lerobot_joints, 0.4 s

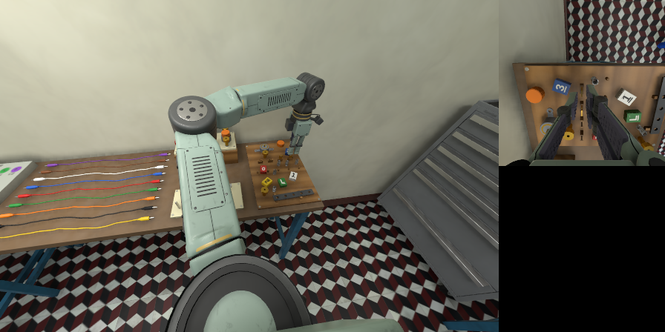R joints -18 107 92 87 73 89 20, 730 -249 66, 0 0 -100, -100 -2 0, 14. Torso joints 595. Base. Head -7 47. Camera 235 -9 517, 68 -8 -73, -12 -99 0
{"j1.pos": -17.8, "j2.pos": 106.9, "j3.pos": 92.4, "j4.pos": 86.6, "j5.pos": 73.1, "j6.pos": 88.9, "j7.pos": 20.4, "grip.pos": 12, "t1.pos": 595.5, "forward.pos": 0.0, "left.pos": 0.0, "turn_left.pos": 0.0, "pan.pos": -6.8, "tilt.pos": 46.9}

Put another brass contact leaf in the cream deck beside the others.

{"j1.pos": -17.9, "j2.pos": 105.1, "j3.pos": 94.1, "j4.pos": 87.7, "j5.pos": 74.8, "j6.pos": 86.9, "j7.pos": 19.9, "grip.pos": 12, "t1.pos": 595.5, "forward.pos": -0.1, "left.pos": 0.2, "turn_left.pos": 0.0, "pan.pos": -6.8, "tilt.pos": 46.8}
